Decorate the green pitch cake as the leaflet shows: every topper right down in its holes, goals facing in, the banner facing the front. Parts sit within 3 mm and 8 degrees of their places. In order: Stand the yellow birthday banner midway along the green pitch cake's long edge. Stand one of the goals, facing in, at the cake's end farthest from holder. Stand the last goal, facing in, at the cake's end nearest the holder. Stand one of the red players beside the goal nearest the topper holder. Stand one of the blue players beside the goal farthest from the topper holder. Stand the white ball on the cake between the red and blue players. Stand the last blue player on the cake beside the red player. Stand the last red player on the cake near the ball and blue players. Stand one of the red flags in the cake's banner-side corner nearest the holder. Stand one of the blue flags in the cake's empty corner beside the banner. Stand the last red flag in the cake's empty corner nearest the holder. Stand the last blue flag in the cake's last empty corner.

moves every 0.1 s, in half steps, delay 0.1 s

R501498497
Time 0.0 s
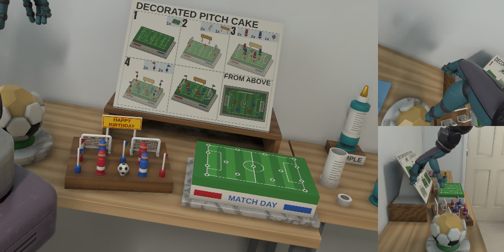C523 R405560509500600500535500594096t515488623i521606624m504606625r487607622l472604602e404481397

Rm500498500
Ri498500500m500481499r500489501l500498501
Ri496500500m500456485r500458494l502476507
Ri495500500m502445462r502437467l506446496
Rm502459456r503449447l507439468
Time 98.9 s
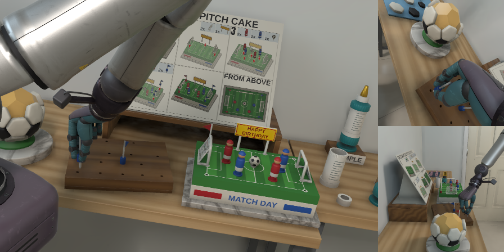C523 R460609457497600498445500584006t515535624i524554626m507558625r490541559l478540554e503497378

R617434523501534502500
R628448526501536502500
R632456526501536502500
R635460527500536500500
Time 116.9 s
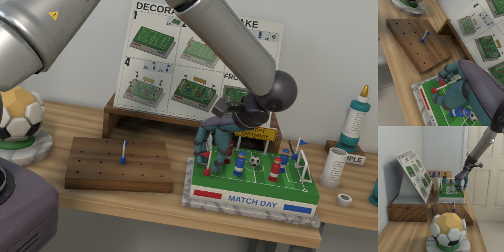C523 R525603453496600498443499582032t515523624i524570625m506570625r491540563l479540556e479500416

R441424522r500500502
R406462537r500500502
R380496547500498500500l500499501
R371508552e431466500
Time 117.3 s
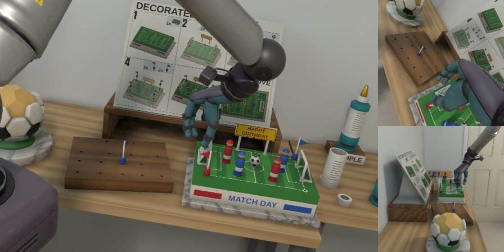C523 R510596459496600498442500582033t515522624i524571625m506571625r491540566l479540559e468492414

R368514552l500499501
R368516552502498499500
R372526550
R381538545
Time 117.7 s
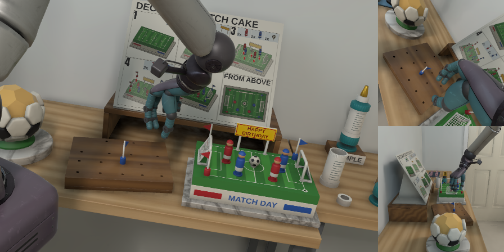C523 R489599468497600498441500581033t515522624i524571625m506571625r491540566l479539559e457487414

R407552534500498500500
R438556524
R469542511
R488522502
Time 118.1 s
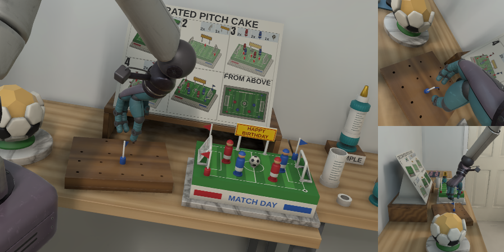C523 R478607472497600498441500581033t515522624i524571625m506571625r491540566l479539559e454489418

hold
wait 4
R502498499
hold
hold
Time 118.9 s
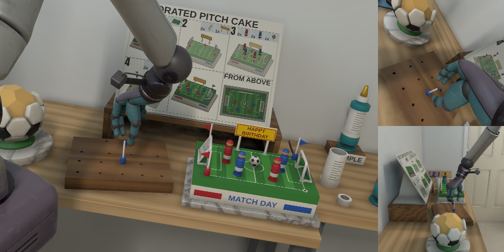C523 R478608472497600498441500581033t515522624i524571625m506571625r491540566l479539559e454490418

hold
R502526499t500505500i500495500m500496500
R502554499499500498500
R500574500t500505500i500495500m500496500
R500572500t500505500i500495500m500496500
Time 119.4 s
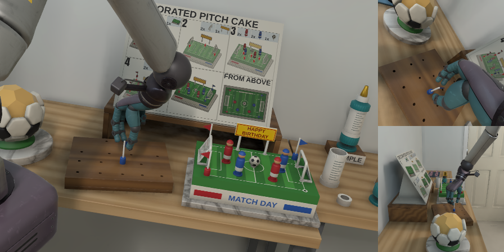C523 R478617472497600497441501581023t515528624i524566625m506567625r491540566l479539559e456494422

R501552497t500504500i500495500m500496500
R501534497t500504500i500495500m500496500
R501516497t500504500i500494500m500495500
Rt500504500i500494500m500496500
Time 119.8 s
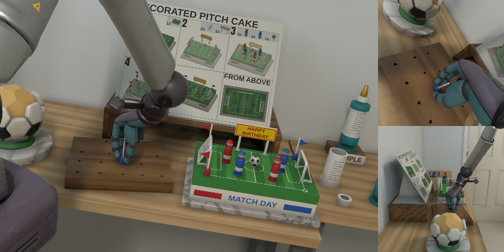C523 R478622472497600497441501581014t515532624i524560626m506562625r491540566l479539559e458498425

Rt500505500i500494500m500495500
Rt500505500i500494500m500495500
Rt500500499i500499499m500495500
Rt500499499m500495500
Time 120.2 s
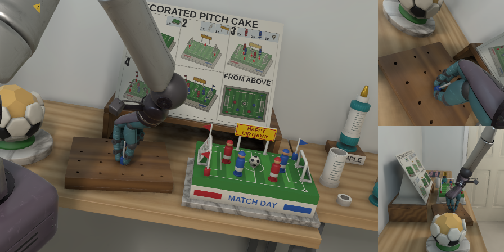C523 R478623472497600498441500581007t515534625i524556626m506557626r491540566l479539559e458499425

Rt500506498i499495498m500499499
Rt501510498i499494499r499500498l500501498
Rt501509498r500500497
Rt501507499m500499499l501500497
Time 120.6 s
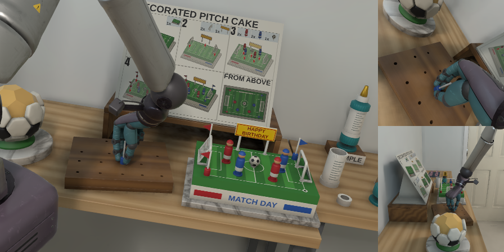C523 R478623472497600498441501581006t515535624i524556626m506557625r490540564l478540558e458499425

Rt501506499m500498499r500500497l501500498
Rr500501498
R501486497
R501462497
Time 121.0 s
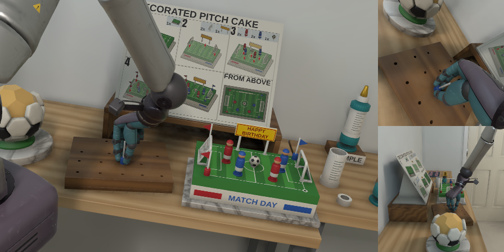C523 R478622472497600497441501581006t514535625i524555626m506557625r490541562l479540556e458498425

R505428497502506499500
R515398494502516499500t502507498r499501499l500501499
R537388488500528500500
R570400481501536502500m500497499r500500499
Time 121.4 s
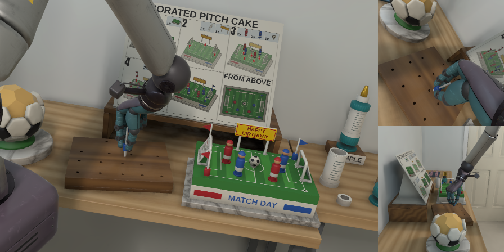C523 R482606471498600498449500586006t514535625i524555626m506557625r490541561l479541555e454489418

R598424474501540502500r500500499l500500499
R618446470500542500500
R628460466500544500500i499494498
R630468465500544500500
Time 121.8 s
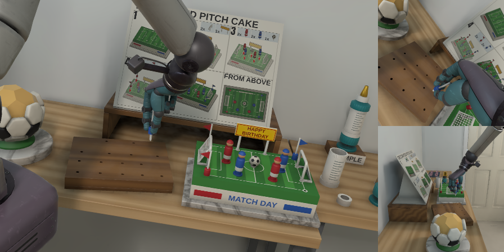C523 R498597468497600499468500595006t515535625i525555626m506556625r490541560l478541554e456485413

R632470464500544500500t502508498r500500499
R633470466500544500500
R633470466500544500500
R633470466500544500500
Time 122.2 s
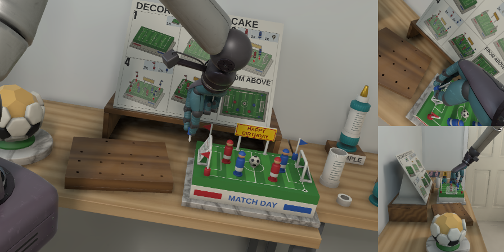C523 R523592462496600500497500600006t515535625i525555626m506556625r490541559l478541554e462487412

R632472464500544500500
R632470464502544499500
R630472465502544499500
R632474464502544499500
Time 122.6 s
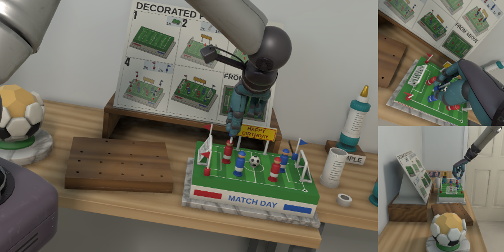C523 R543588457496600501519500598006t515535625i525555626m506556625r490541559l478541554e469491413

R633480466500544500500
R633486466500544500500
R631498467500544500500
R628512466502544499500
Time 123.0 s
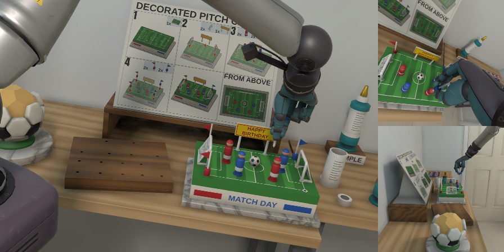C523 R565586452496600502543500590006t515535625i525555626m506556625r490541559l478541554e479498414

R610542470501540497500e562562504
R579578478501534497500e554562506
R546598488499524498500
R519598494
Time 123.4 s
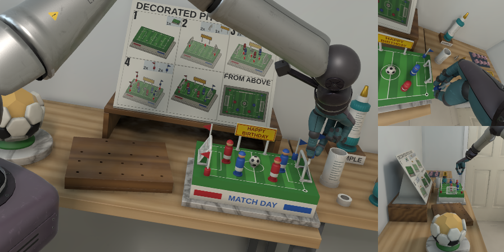C523 R581596448497600503561500579006t515535625i525555626m506556625r490541559l478541554e488508415

R505574497
R499542498
R496516498502500499500
hold
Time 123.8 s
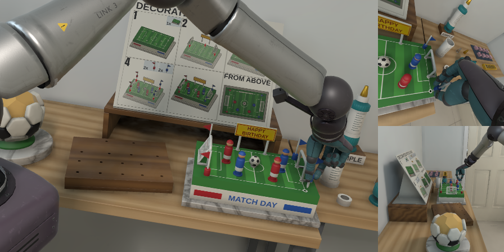C523 R582605448497600503562500578006t515535625i525555626m506556625r490541559l478541554e491513416

R497498499
hold
Rt503508498i498494498r500501499l500500499
R497502499500508500500
R496504500500514500500
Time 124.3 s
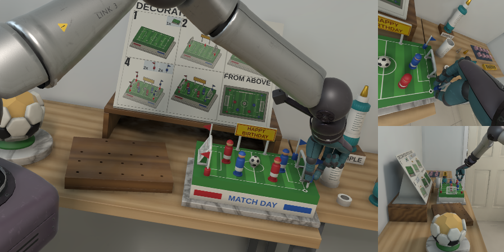C523 R582605448497600503562499578006t515535625i525555626m506556625r490542559l478541554e491513416

R496508500
R496510500
R497512499
R497514499500502500500
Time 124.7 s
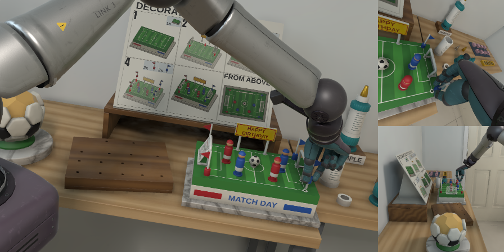C523 R581607448497600503567499574006t515535625i525555626m506556625r490542559l478541553e490513418

R499514498
R499514498
R499512498
R497512499
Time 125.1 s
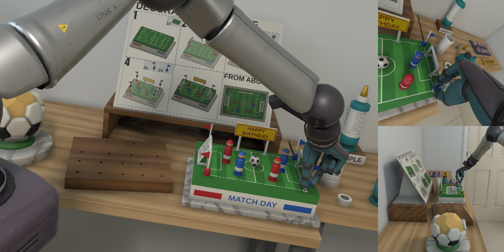C523 R581610448497600503568500574006t515535625i525555626m506556625r490542559l478541553e490515418

R497512499
R497512499
R499508498
hold
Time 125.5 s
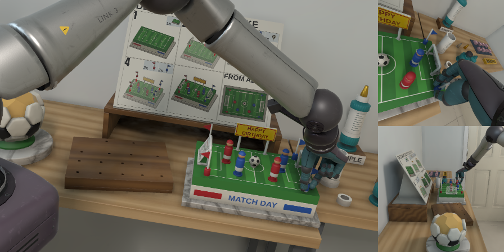C523 R581612449497600503568500574006t515535625i525555626m506556625r490542559l478541553e491516418

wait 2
Rt501504499i499497499m500499499
R497498499t499500500i500499500m500499500
R497496499t500498500i500502500m500502500
R497490499t500496500i500504500m500505500
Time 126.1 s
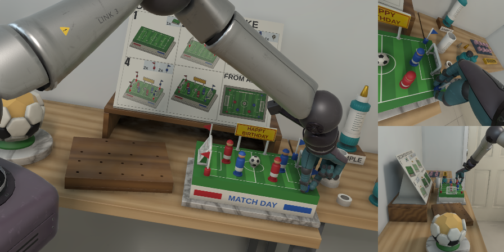C523 R581612449497600503568500574008t515534625i525556626m506557625r490542559l478541553e491516418

R499468498t501490499i500513499m500511500r500500502l500500501
R499440498t500488499i499516499m500513500r500498503l501499504
R498406497500498500500t500492499i499511499m500509500r500498504
R495380496501494502500t500497500i499504500r500498503l501499504
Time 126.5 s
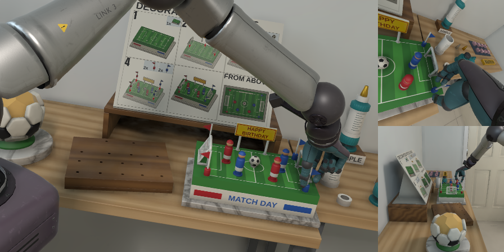C523 R581602448497600503567500574033t515522624i524571625m506570625r490540562l479540557e489512418

R488366491503486505500r500499503
R478362485504478507500r500500502l500500502
R460368474506472510500t500501500r500500502
R445376464506472510500l500500501
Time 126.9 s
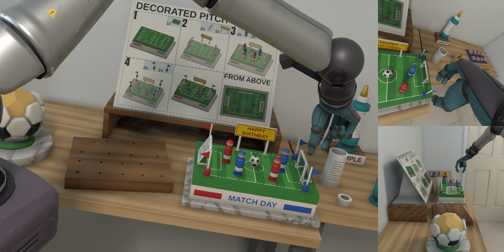C523 R577580446493600505558500582033t515523624i524571626m506571625r490540565l479539559e485502413

R429388453507470512500r500501501
R420400449506472510500
R421422450506474510500
R433442460505480509500
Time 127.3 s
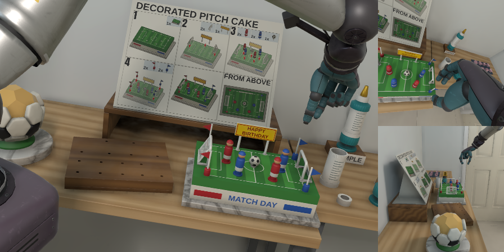C523 R565564438486599507544500590032t515523624i524571626m506571625r490540566l479539559e479491406

R456468475503486505500
R479484487
hold
hold
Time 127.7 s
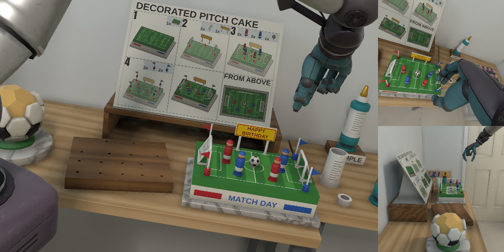C523 R561561436484599507540500591032t515523624i524571626m506571625r490540566l479539559e476487403

hold
hold
hold
R496500498
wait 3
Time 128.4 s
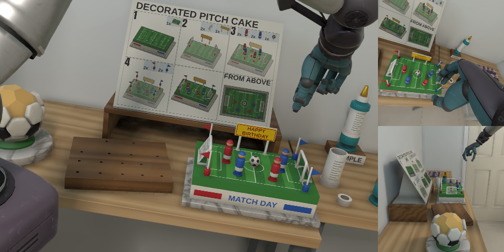C523 R561561436484598507540500591032t515523624i524571626m506571625r490540566l479539559e476487403

hold
hold
hold
hold
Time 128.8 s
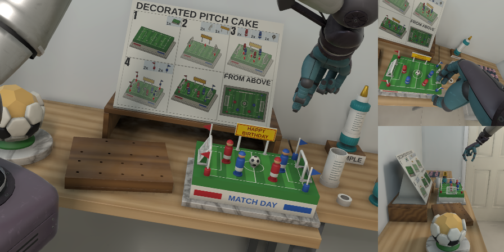C523 R561561436484598507540500591032t515523624i524571626m506571625r490540566l479539559e476487403

hold
hold
hold
hold
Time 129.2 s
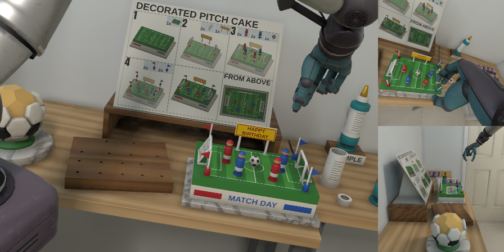C523 R561561436484598507540500591032t515523624i524571626m506571625r490540566l479539559e476487403

done
